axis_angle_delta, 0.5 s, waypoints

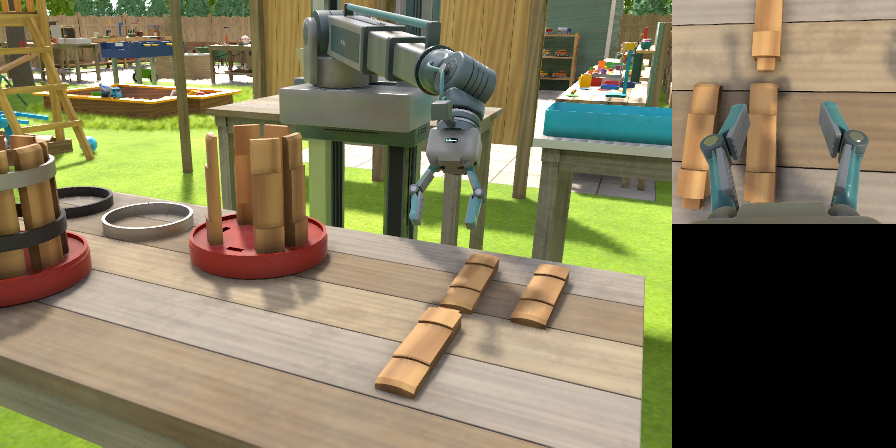R 704 451 110, 63 6 -77, 3 -100 -5, 66. Base. Camera 1505 651 372, -86 -39 -32, -42 91 0

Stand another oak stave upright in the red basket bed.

position: -1.2 4.1 -5.7; rotation: -0.13 0.99 -0.10 22.3
base: 0.0 0.0 0.0
